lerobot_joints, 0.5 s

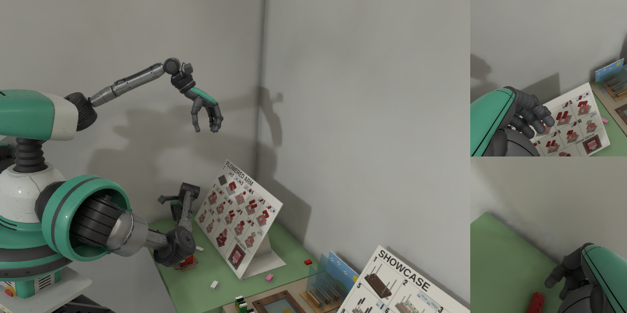R joints 51 12 -45 67 55 -61 -29, 588 5 35, 1 2 -100, 52 85 2, 22, tips 15 21 124, 15 73 126, 6 44 74, -10 40 66, -21 39 59. L joints 125 -11 -81 36 111 -79 26, 510 -197 499, -27 -22 -94, -82 57 10, 45, tips 15 -17 124, 21 -77 125, 4 -77 125, -13 -77 122, -28 -80 109. Torso joints 267. Base. Camera -427 -862 878, 79 47 -38, 52 -85 3
{"right_j1.pos": 51.3, "right_j2.pos": 12.2, "right_j3.pos": -44.9, "right_j4.pos": 66.7, "right_j5.pos": 55.4, "right_j6.pos": -61.2, "right_j7.pos": -28.9, "right_grip.pos": 23, "right_thumb_x.pos": 15.0, "right_thumb_y.pos": 20.9, "right_thumb_z.pos": 124.3, "right_index_x.pos": 15.1, "right_index_y.pos": 73.0, "right_index_z.pos": 125.6, "right_middle_x.pos": 6.0, "right_middle_y.pos": 43.7, "right_middle_z.pos": 74.4, "right_ring_x.pos": -9.9, "right_ring_y.pos": 40.2, "right_ring_z.pos": 66.3, "right_little_x.pos": -21.2, "right_little_y.pos": 39.1, "right_little_z.pos": 59.3, "left_j1.pos": 124.7, "left_j2.pos": -11.4, "left_j3.pos": -81.3, "left_j4.pos": 35.6, "left_j5.pos": 111.4, "left_j6.pos": -78.7, "left_j7.pos": 26.0, "left_grip.pos": 47, "left_thumb_x.pos": 15.2, "left_thumb_y.pos": -17.1, "left_thumb_z.pos": 124.3, "left_index_x.pos": 20.8, "left_index_y.pos": -77.1, "left_index_z.pos": 124.9, "left_middle_x.pos": 3.7, "left_middle_y.pos": -76.8, "left_middle_z.pos": 125.0, "left_ring_x.pos": -12.9, "left_ring_y.pos": -77.4, "left_ring_z.pos": 121.7, "left_little_x.pos": -27.9, "left_little_y.pos": -79.6, "left_little_z.pos": 109.4, "t1.pos": 267.3, "forward.pos": 0.0, "left.pos": 0.0, "turn_left.pos": 0.0}

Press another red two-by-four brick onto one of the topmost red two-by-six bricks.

{"right_j1.pos": 50.3, "right_j2.pos": 11.4, "right_j3.pos": -45.1, "right_j4.pos": 63.9, "right_j5.pos": 55.4, "right_j6.pos": -58.7, "right_j7.pos": -30.8, "right_grip.pos": 23, "right_thumb_x.pos": 15.1, "right_thumb_y.pos": 21.8, "right_thumb_z.pos": 124.3, "right_index_x.pos": 15.2, "right_index_y.pos": 73.1, "right_index_z.pos": 125.9, "right_middle_x.pos": 6.4, "right_middle_y.pos": 43.7, "right_middle_z.pos": 73.8, "right_ring_x.pos": -9.9, "right_ring_y.pos": 40.2, "right_ring_z.pos": 66.0, "right_little_x.pos": -20.6, "right_little_y.pos": 39.0, "right_little_z.pos": 58.4, "left_j1.pos": 124.7, "left_j2.pos": -11.4, "left_j3.pos": -81.3, "left_j4.pos": 35.6, "left_j5.pos": 111.4, "left_j6.pos": -78.7, "left_j7.pos": 26.0, "left_grip.pos": 47, "left_thumb_x.pos": 15.1, "left_thumb_y.pos": -17.2, "left_thumb_z.pos": 124.3, "left_index_x.pos": 20.8, "left_index_y.pos": -77.6, "left_index_z.pos": 124.8, "left_middle_x.pos": 3.7, "left_middle_y.pos": -76.7, "left_middle_z.pos": 124.9, "left_ring_x.pos": -12.9, "left_ring_y.pos": -77.4, "left_ring_z.pos": 121.6, "left_little_x.pos": -28.0, "left_little_y.pos": -79.3, "left_little_z.pos": 109.3, "t1.pos": 267.3, "forward.pos": -0.1, "left.pos": 0.0, "turn_left.pos": 0.0}
